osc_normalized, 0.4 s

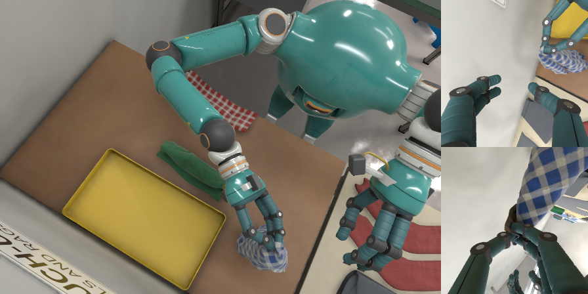R 635 11 1105, 55 83 -11, -77 45 -45, 0, tips 0 -5 146, 12 3 147, -12 5 147. L 591 96 1228, 80 0 -61, -60 -17 -78, 45, tips 0 32 146, 12 -30 147, -12 -30 147. Base. Camera 700 -109 1669, -31 -10 -95, -49 87 7

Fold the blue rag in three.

[-0.042, -0.048, 0.069, 0.000, 0.000, 0.000, 0.99, 0.000, 0.000, 0.000, 0.000, 0.000, 0.000, 0.000, 0.000, 0.000, -0.031, 0.114, -0.055, -0.196, 0.049, 0.160, 0.28, 0.000, 0.000, 0.000, 0.000, 0.000, 0.000, 0.000, 0.000, 0.000, 0.000, 0.000, 0.000]
